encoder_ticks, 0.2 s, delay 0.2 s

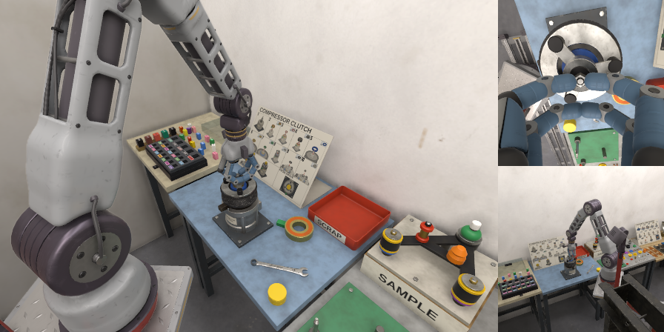R joints 29 25 123 1 32 27, 641 -213 210, 1 1 -100, 55 -83 0, 7, tips 18 -12 130, 18 12 130, -18 6 130, -18 -5 129. Torso joints 479. Base. Camera -16 -313 709, 82 9 -56, 7 -100 -6
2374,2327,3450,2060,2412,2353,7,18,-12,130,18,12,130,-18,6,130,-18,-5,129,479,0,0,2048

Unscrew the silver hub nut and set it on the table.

2373,2346,3416,2053,2431,1726,0,19,-3,125,17,-2,122,-18,-6,122,-18,5,123,478,0,0,2048
